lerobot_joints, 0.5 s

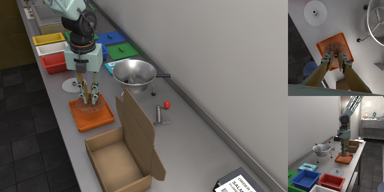R joints -31 36 111 0 33 -27, 643 366 98, 0 0 -100, 85 -53 0, 21. Torso joints 156. Camera 473 -367 753, 39 65 -66, 88 -47 5
{"j1.pos": -30.9, "j2.pos": 35.9, "j3.pos": 110.6, "j4.pos": -0.1, "j5.pos": 33.5, "j6.pos": -27.3, "grip.pos": 12, "t1.pos": 156.1}

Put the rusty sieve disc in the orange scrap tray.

{"j1.pos": -30.9, "j2.pos": 37.2, "j3.pos": 111.3, "j4.pos": 0.1, "j5.pos": 31.6, "j6.pos": -27.5, "grip.pos": 0, "t1.pos": 156.2}
